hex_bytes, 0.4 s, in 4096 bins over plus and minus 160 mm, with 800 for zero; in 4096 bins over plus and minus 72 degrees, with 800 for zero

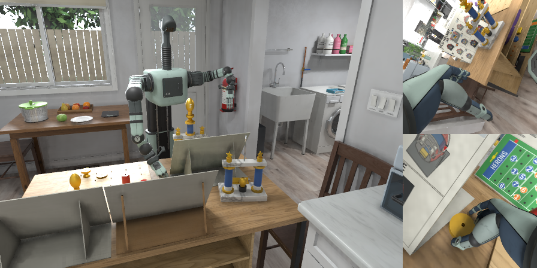R -178 708 1215, 32 93 17, 48 0 -88, 43, tips 13 1 105, 13 77 105, 5 37 62, -8 34 55. L 198 460 1845, 1 100 0, 10 0 99, 81, tips 13 10 103, 18 -89 104, 3 -90 105, -11 -90 102. Base. Camera 1507, 0 34 94, 100 -1 0

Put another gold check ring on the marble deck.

7F880082D8008008009378018418018017A98018008008008008008008058037FE800800800000800800800800800800800800800800800800800800800
